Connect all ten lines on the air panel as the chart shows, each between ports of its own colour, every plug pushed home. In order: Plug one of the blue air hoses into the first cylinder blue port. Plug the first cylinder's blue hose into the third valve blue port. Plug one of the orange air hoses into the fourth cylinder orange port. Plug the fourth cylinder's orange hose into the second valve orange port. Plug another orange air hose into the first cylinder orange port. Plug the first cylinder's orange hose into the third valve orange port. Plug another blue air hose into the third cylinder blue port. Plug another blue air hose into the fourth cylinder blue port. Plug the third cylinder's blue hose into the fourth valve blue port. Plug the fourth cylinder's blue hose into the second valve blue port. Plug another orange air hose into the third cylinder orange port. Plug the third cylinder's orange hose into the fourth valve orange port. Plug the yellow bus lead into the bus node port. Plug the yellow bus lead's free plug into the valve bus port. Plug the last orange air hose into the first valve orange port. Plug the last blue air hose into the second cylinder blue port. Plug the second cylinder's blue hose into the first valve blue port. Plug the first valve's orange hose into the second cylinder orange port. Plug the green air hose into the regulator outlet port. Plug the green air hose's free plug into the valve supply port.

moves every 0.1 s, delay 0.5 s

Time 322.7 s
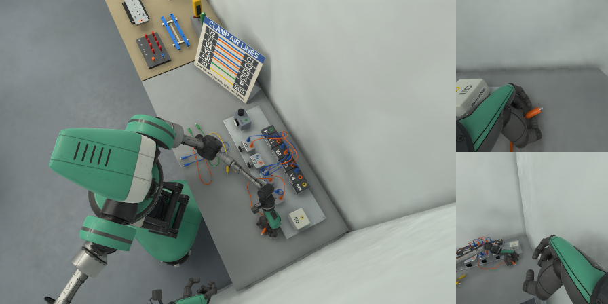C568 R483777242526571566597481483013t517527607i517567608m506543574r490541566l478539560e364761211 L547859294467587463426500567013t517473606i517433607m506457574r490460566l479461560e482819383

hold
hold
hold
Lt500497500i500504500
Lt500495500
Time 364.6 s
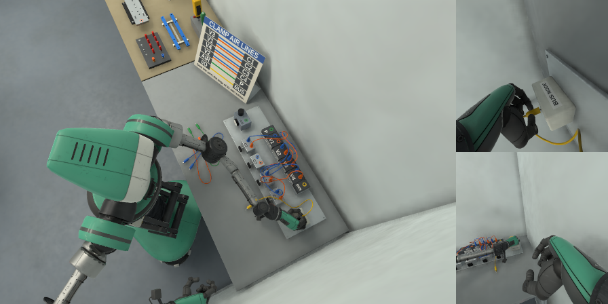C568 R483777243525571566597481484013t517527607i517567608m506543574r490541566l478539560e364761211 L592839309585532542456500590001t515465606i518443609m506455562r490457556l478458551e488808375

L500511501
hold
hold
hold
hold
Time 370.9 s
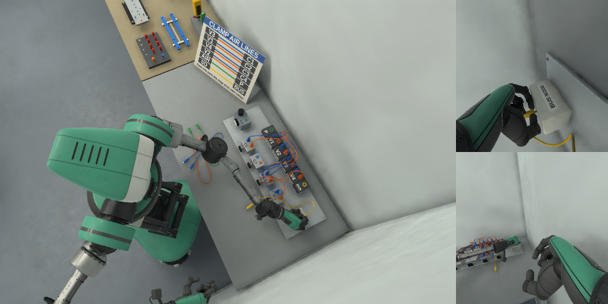C568 R483777243525571566597481484013t517527607i517567608m506543574r490541566l478539560e364761211 L592842309581543539456501590001t518466606i522442606m507457570r490460562l479460556e488807375

L500498502t500501501i499498501m500500505r500500504l500501504
L501496502
L501495501i500499500l500500503
L501495500m500500502r500500502l500500502
L501496500500499499500m500500502
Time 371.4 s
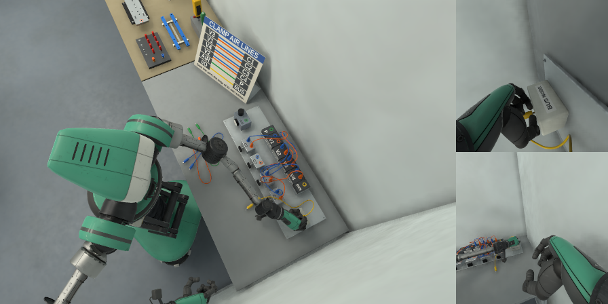C568 R483777243525571566597481484013t517527607i517567608m506543574r490541566l478539560e364761211 L592843309581543540456500590004t517468605i518440607m507456567r490459560l479459554e488807375

L501496500m499500503r500500502
L501496501m499500503l501501501
L501495501m499500503
hold
hold
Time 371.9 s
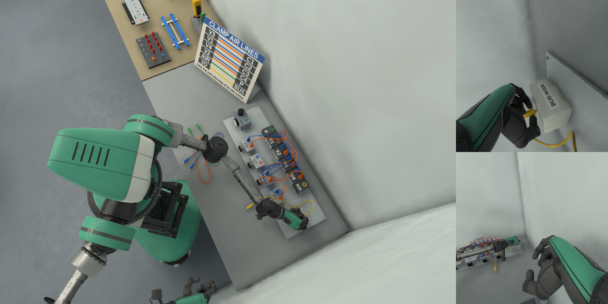C568 R483777243525571566597481484013t517527607i517567608m506543574r490541566l478539560e364761211 L592842310581543540456499590006t517468606i518438608m507456572r490459564l478460559e489806375

Lm500499501
hold
Lm501499501
Lt500495500i500505500m501500499
Lm500500499
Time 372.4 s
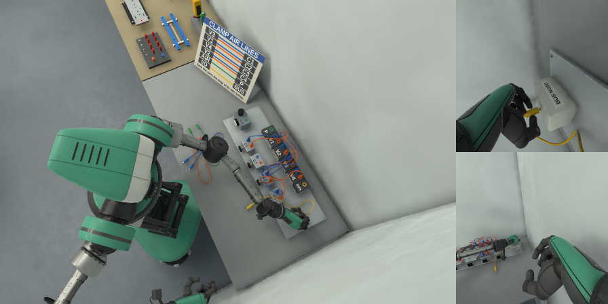C568 R483777243525571566597481484013t517527607i517567608m506543574r490541566l478539560e364761211 L593840310581543541455500589006t517468606i518437608m506456575r490459566l479461560e489806375

Lt500498500i500505500
Lt500502499i500501499
Lt502493495i502509495m500500498r500500499l500500498
Lt502484491i503515490m500500497r500500497l500500497
L500499500t503479488i504518487m500500497
Lt502481489m500500497r500500497l501499497
Lt502480489i503519488m500500497r500500497
Lm500500497l501499498
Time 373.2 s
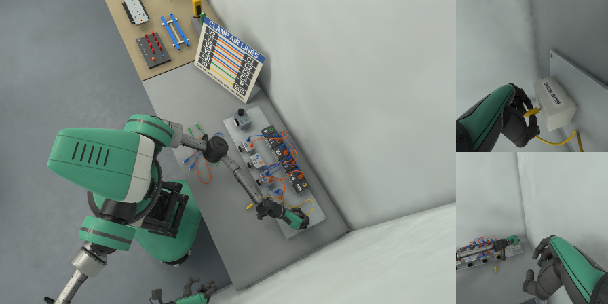C568 R483777243525571566597481484013t517527607i517567608m506543574r490541566l478539560e364761211 L593840310581543541455500589003t517467606i518441608m506456574r490459566l479461560e489806375

Lt503481488m500500497r500500497l500500498
Li504519487m500500497l500500498
Lm500500497r500499497l500500498
hold
Lm500499497r499499498l500499498
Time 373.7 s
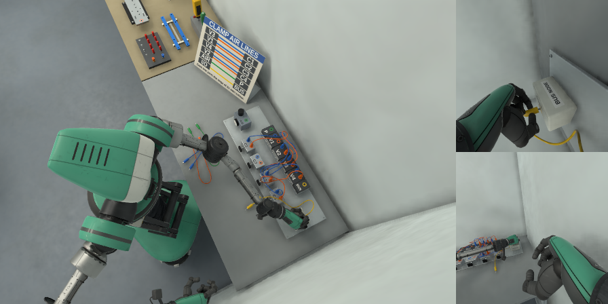C568 R483777243525571566597481484013t517527607i517567608m506543574r490541566l478539560e364761211 L593840310581543541455500589000t517464605i519443607m506456569r490460561l479460555e489806375

hold
L500498500
Lr500499499l500499499
hold
hold
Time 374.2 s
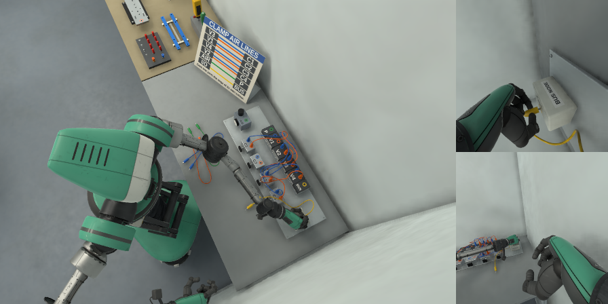C568 R483777243525571566597481484013t517527607i517567608m506543574r490541566l478539560e364761211 L593840310581543541455500589000t518464605i519443607m506456565r491459557l479460552e489806375

L499499500
hold
L498499501
L498501501
L499503500
L499505500
